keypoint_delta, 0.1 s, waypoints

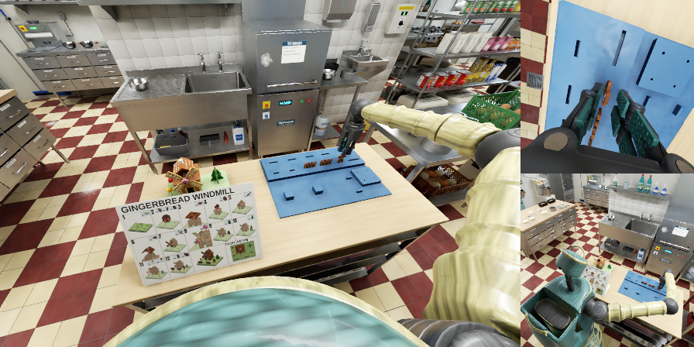R 450 612 784, 0 100 0, 23 0 -97, 26. Base. Head -8 45. Camera 1565, 0 71 70, 100 0 0

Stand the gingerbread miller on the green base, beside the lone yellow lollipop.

R501522501500501500500501500 B500500500 E500500
